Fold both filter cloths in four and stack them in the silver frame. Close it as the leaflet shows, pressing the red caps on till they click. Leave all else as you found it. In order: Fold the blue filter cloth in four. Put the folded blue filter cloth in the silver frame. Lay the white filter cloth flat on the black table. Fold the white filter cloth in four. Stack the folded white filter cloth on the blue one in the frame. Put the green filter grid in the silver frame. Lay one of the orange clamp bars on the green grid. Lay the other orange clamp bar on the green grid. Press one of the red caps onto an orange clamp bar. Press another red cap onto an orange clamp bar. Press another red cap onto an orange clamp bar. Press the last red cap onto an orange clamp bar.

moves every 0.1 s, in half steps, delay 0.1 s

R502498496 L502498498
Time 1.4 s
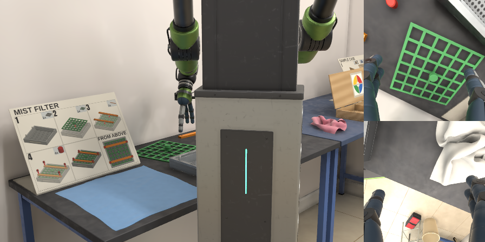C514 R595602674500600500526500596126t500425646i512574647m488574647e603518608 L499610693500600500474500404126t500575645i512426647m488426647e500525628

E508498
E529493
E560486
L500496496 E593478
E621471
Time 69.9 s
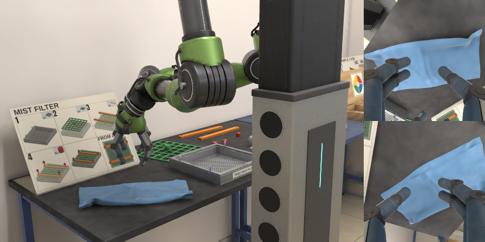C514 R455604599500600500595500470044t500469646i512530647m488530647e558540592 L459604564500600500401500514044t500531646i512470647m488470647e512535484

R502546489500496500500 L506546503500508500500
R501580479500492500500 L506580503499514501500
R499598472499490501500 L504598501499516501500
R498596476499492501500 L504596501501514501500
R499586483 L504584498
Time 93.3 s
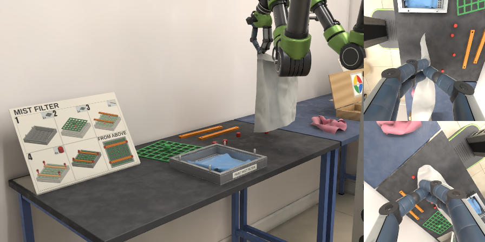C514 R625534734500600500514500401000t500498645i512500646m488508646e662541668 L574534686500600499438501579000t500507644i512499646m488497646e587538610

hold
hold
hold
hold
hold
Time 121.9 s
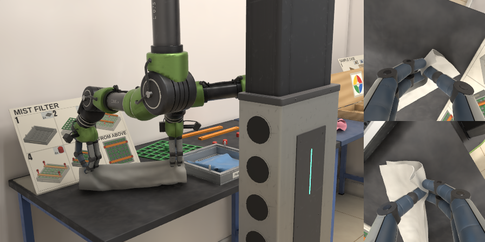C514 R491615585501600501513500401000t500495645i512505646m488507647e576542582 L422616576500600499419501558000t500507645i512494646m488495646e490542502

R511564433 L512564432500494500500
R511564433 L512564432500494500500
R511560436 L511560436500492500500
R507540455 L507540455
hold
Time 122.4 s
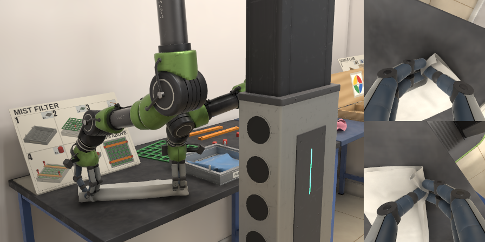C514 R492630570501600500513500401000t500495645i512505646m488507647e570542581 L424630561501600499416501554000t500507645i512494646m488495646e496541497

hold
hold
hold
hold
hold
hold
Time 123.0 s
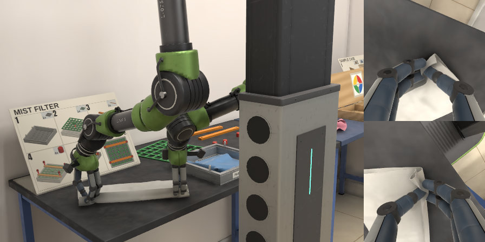C514 R493631569501600500513500401000t500495645i512505646m488507647e569542581 L424631560501600499416501554000t500507645i512494646m488495646e497541496

hold
Lt500477487m500518491
Rt500518489i500487493m500486493 Lt500483490i500513493m500513493
Rt500501497i500501498m500500498 Lt500499497i500499498m500499498
Rt500486500i500513500m500512500 Lt500512500i500487500m500487500
Rt500483501i500515501m500515501 Lt500516501i500485501m500484501
Rt500482501i500516501m500515501 Lt500516502i500485501m500484501
Rt500492500i500508500m500507500 Lt500508501i500493501m500492501
Rt500498500i500503500m500502500 Lt500502500m500498500
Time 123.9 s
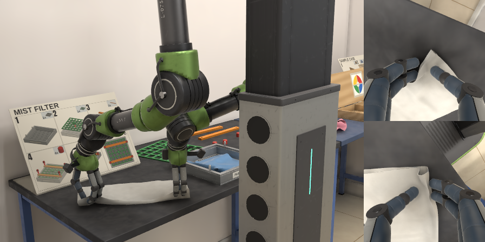C514 R493631569501600500513500401022t500480645i512518647m488519647e569542581 L424631560501600499416501554022t500521645i512481646m488481646e497541496

R501498499
R501478499 L501478499t500499500
R501452499t500497500i500503500m500503500 L503452500t500503500i500497500m500497500
R494436503500496500500t500491500i500509500m500508500 L507434498500498500500t500508500i500491500m500491500
R486434506500488500500m500508500 L511434497500496500500t500508500
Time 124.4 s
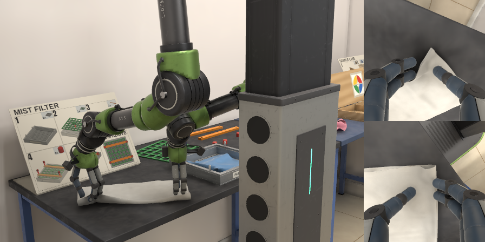C514 R493627569501600500513500401027t500477645i512522647m488522647e570542581 L424627560501600499416501554027t500523645i512478647m488478647e498541495

R469444512500478500500i500506500 L517442494500492500500i500494500m500494500
R451454517500466500500t500498500 L525454491500486500500
R443464523500460500500 L528464488500484500500
R441470527500456500500 L527470487500484500500
R450478532501456501500 L521478481499484501500
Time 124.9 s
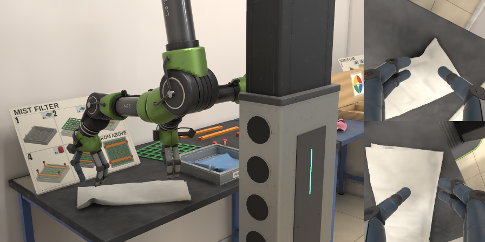C514 R485615572501600499531499405043t500469645i512530647m488530647e570542581 L428615558501600500412501547043t500531645i512470647m488470647e502540490

R454484537500456503500 L515484476499482501500
R459490538500456503500 L515490473500482500500
R456490538500456503500 L515488476500482500500
R444488535501456501500 L526488478500484500500
R434484531501458501500 L536484482500484500500
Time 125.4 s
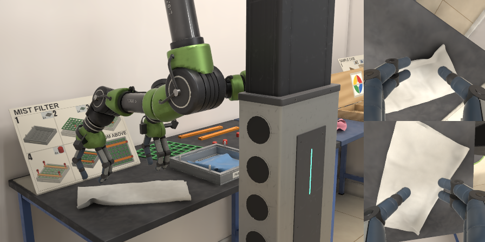C514 R474612580501600499561499421044t500469645i512530647m488530647e568542581 L432612553500600500406501535043t500531645i512470647m488470647e506538486

R426480526501458501500 L545482485500482500500
R421478522500456503500 L546478489500482500500
R421478516499456501500 L548478496500482500500
R422478512499456501500 L547478503500484500500
R425478506500456500500 L545478507500484500500
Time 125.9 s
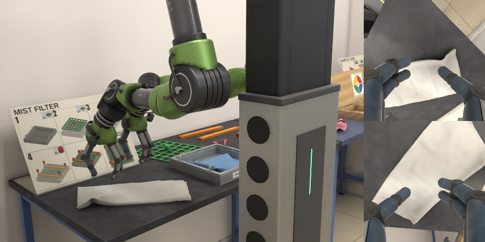C514 R457608586501600500584499446044t500469645i512530647m488530647e557542580 L441608550500600500402500522043t500531645i512470647m488470647e507536478

R428478503501458501500 L543480510499484499500
R448484503501468501500 L531484508499488499500
R473490502
L507496501500498500500
R501498499499500501500
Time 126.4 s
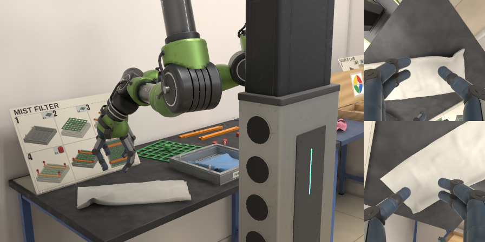C514 R443604587501600500596499471044t500469645i512530647m488530647e546540581 L448604552500600499401500512043t500531645i512470647m488470647e503535473

R504498498
hold
hold
B501493499
B502479497
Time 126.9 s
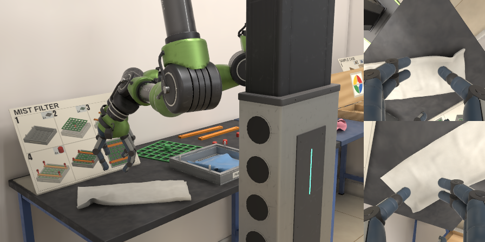C514 R443604587500600500596499471044t500469645i512530647m488530647e546540581 L448604552500600499401500512043t500531645i512470647m488470647e503535473

B503467496
B504464495
B503472496
B501487498
hold
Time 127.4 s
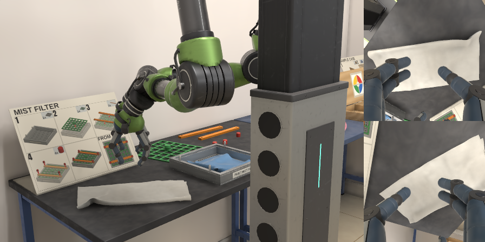C514 R453604599500600500595500470044t500469645i512530647m488530647e557540592 L458604564500600499401500513043t500531645i512470647m488470647e511535485

hold
hold
hold
hold
hold
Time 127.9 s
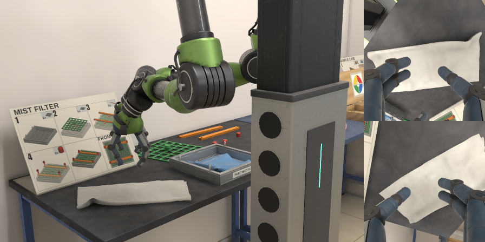C514 R453604598501600500595499470044t500469645i512530647m488530647e556540592 L457604563501600500401501513043t500531645i512470647m488470647e512535485

hold
hold
hold
hold
hold
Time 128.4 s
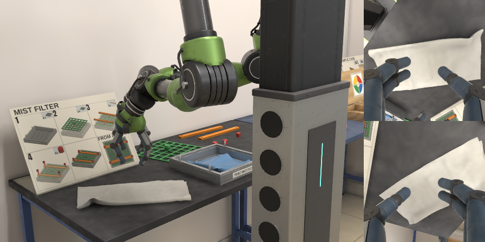C514 R454604600500600500595500470044t500469645i512530647m488530647e557540592 L459604565500600499401500513043t500531645i512470647m488470647e512535485

R504508498 L504506501
R502540491500496500500 L506540503500502500500
R502574483500494500500 L506574503501506501500
R499596477501492501500 L504596501501506501500
R499598477500494503500 L503596500501506501500
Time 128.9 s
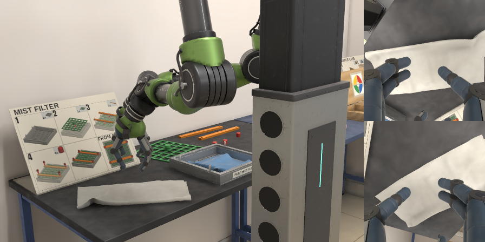C514 R454610598501600500596499471044t500469645i512530647m488530647e555539592 L459610565500600499401500515043t500531645i512470647m488470647e511536486

R501588484 L503586500
R502576491 L503576500
R503570497 L503566500
R503562500 L503558500
R503542500 L503540500
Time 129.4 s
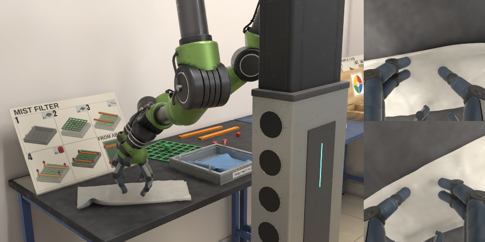C514 R453630595500600500596500474044t500469645i512530647m488530647e548537591 L459630565500600500401500517043t500531645i512470647m488470647e509538491

R503524500 L503524497
L501512499
R507512498t500504500i500496500m500495500 Lt500496500i500505500m500504500
R506508500
Ri500496501 L499506499
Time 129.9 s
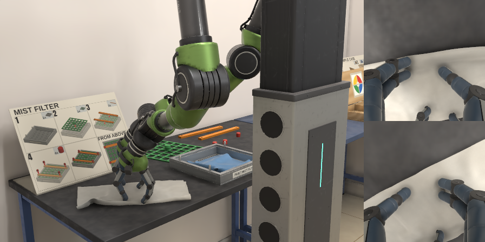C514 R453634595499600500597501474042t500470645i512529646m488529646e545536591 L459634565500600500401500517043t500531645i512471646m488471646e508538493

R504506501t500504501i500496501m500496501 Lt500496501i500504501m500504501
Rt500504501i500496501m500496501 Lt500496501i500504501
Rt500504500i500496500m500496500 L503504497t500496500i500504500m500504500
Rt500505500i500495500m500495500 Lt500495500i500505500m500504500
Rt500505500i500495500m500495500 Lt500494500i500505500m500505500
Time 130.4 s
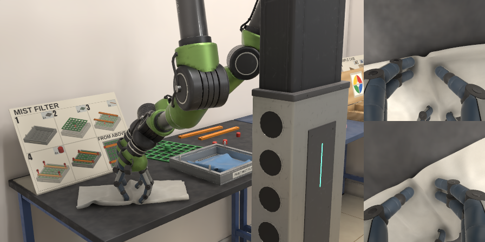C514 R453634595499600500597501474033t500474646i512525647m488524647e546536591 L459634565500600500401499517033t500526646i512476647m488475646e508538493

Rt500505500m500495500 Li500505500
Rt500505500i500496500m500495500 Lt500495500i500505500m500504500
Rt500505500i500496500m500495500 L503506497t500495500i500505500m500504500
Ri500496500m500495500 Lt500495500i500504500m500504500
Rt500504500i500496500m500495500 Lt500495500i500504500m500504500
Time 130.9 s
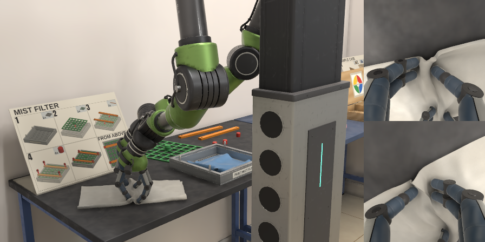C514 R453634595499600500596501474020t500481645i512519646m488518646e546536591 L459634565499600500401499517020t500519645i512483646m488481646e508538492

R506508500t500504500i500496500m500495500 Lt500496500i500504500
Rm500495500 Lt500496500i500504500m500503500
Rt500503501i500496501 Lt500496501i500504501m500503501
Rt500503501m500496501 Lt500496501i500504501m500503501
Rt500503501i500496501m500496501 Lt500496500i500504500m500504500
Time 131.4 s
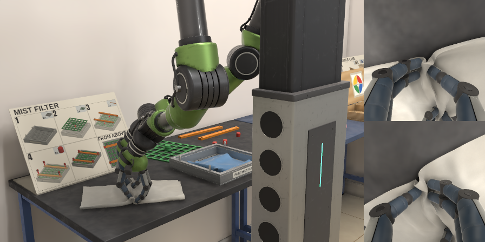C514 R453634595499600500597501474008t500487645i512513646m488512646e546536591 L459634565499600500401499517007t500512645i512489646m488487646e508538492

Rt500504500i500495500m500495500 L503508497i500506500m500505500
R506508503t500505500i500495500m500494500 Lt500500499i500506500m500505500
R506506503t500501500i500494500m500494500 L503506497m500505500
Ri500494500m500498500 Li500506500m500506500
R506508503i500493499m500499499 L500506497t500499500m500506500
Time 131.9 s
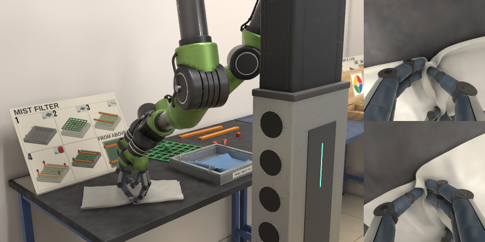C514 R453634595499600500597501474001t500490646i512509647m488508648e546536591 L459634565499600500401499517003t500512646i512495647m488491647e508538492

Rt500502499i500497499m500497499 Lt500499500i500502500m500506500
Rt500511495i500491496m500490496 Lt500494498i500505498m500505498
Rt500520490i500485492m500483492 Lt500484493i500513494m500511494
Rt500525486i500480489m500478489 Lt500476488i500519490m500517491
Lt500474486i500521489m500518490
